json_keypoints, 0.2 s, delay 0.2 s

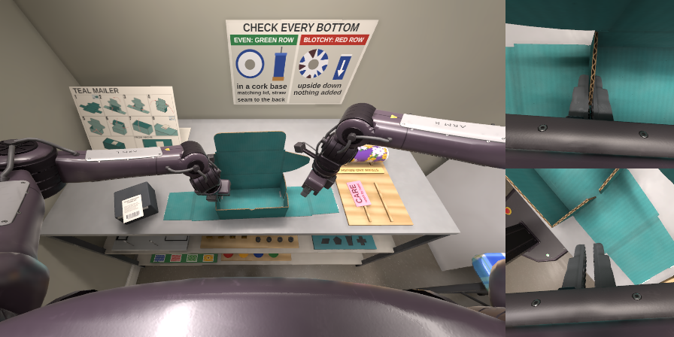R 430 -175 151, -3 17 -98, 83 -54 -12, 8. L 471 130 58, 28 -1 -96, -3 -100 0, 2. Base. Head 0 54. Camera 128 0 707, 58 0 -82, 0 -100 0
{"right": {"points": [433.9, -195.3, 269.2, 417.9, -167.0, 152.8, 441.5, -182.4, 149.3]}, "left": {"points": [438.0, 131.2, 173.0, 471.0, 119.0, 57.8, 471.6, 141.4, 57.7]}, "base": [0.0, 0.0, 0.000], "head": [-0.001, 0.951]}

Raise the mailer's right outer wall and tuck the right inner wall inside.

{"right": {"points": [448.4, -281.2, 270.3, 439.3, -237.5, 158.2, 453.7, -257.5, 152.1]}, "left": {"points": [437.8, 142.7, 170.9, 470.8, 121.1, 56.9, 471.6, 144.7, 55.1]}, "base": [-0.1, 0.0, 0.000]}
